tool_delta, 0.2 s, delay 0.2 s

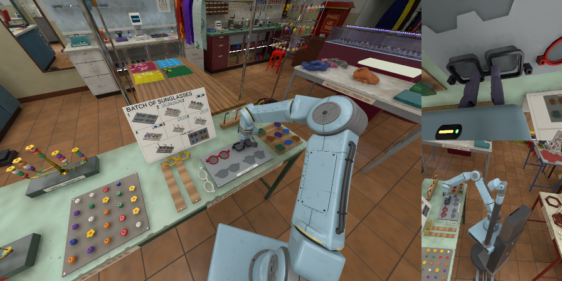R 179 577 535, -1 100 0, -87 -1 -50, 21. Base. Head 15 46. Camera 613, 0 72 70, 100 0 0

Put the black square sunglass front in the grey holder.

R498494501501500501479 B500500500 E499500
